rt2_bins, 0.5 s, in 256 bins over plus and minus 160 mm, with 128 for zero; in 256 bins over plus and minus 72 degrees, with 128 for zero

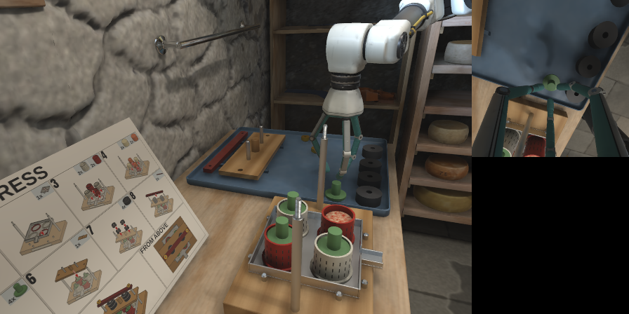R 431 -255 80, 0 0 -100, -97 24 0, 32, tips 0 -22 200, 19 11 199, -19 11 200. Base. Camera 432 450 453, 31 -85 -43, -95 -31 -6

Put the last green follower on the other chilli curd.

0 128 128 120 128 129 128 208 128 128 128 128 128 128 128 128 128 128 128 128
